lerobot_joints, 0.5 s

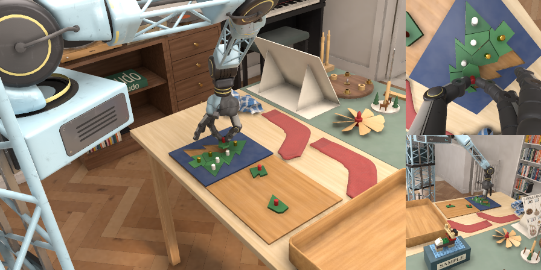R joints 20 90 46 78 -75 45 -55, 771 120 76, -2 5 -100, -27 96 6, 6, tips 0 -17 175, 30 97 176, 0 13 178, -30 94 176. Torso joints 851. Camera -253 -632 861, 66 55 -52, 59 -80 -9
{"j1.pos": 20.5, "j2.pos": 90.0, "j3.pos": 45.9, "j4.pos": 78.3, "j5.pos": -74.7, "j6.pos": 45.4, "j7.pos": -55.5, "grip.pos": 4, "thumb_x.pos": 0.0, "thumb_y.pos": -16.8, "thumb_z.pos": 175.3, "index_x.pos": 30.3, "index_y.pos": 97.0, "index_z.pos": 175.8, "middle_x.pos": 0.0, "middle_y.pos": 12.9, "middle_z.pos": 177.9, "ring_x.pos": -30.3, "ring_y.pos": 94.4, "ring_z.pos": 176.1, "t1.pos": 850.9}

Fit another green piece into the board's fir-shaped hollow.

{"j1.pos": 18.5, "j2.pos": 92.5, "j3.pos": 46.2, "j4.pos": 74.7, "j5.pos": -74.9, "j6.pos": 45.3, "j7.pos": -62.4, "grip.pos": 0, "thumb_x.pos": 0.0, "thumb_y.pos": 8.7, "thumb_z.pos": 162.5, "index_x.pos": 30.3, "index_y.pos": 97.4, "index_z.pos": 175.6, "middle_x.pos": 0.0, "middle_y.pos": -26.4, "middle_z.pos": 153.8, "ring_x.pos": -30.3, "ring_y.pos": 94.0, "ring_z.pos": 176.3, "t1.pos": 851.5}
